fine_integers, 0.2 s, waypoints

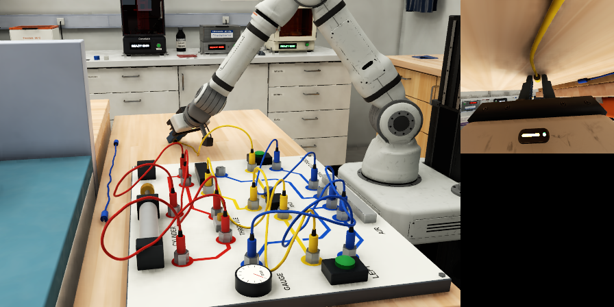R 616 -269 15, 40 -66 -64, 85 52 0, 18. Base. Camera 701 1074 402, -18 -93 -31, -98 19 0
61562,-26868,1535,11321,20236,-5335,1813,0,0,0

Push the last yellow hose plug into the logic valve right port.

61589,-26878,1413,11340,20257,-5314,37,15,2,0
